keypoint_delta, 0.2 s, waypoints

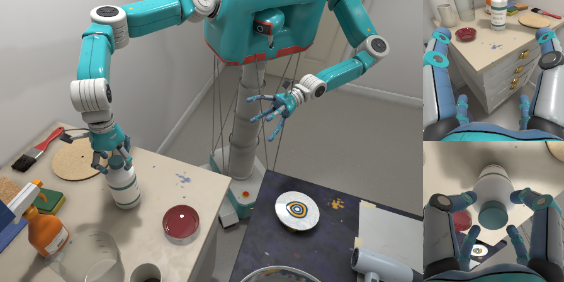R -246 579 488, 1 100 0, 50 0 87, 61, tips 0 -37 123, 37 0 123, 0 38 123, -38 0 123. L 169 605 691, -84 27 -47, -52 -68 52, 126, tips 0 72 123, 73 0 123, 0 -73 124, -72 0 123. Camera 760, 1 72 70, 100 -2 0

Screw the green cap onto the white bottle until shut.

R500500500t500500500i500500500m500501500r500500500 L500500500i500500500m500501500r499500500
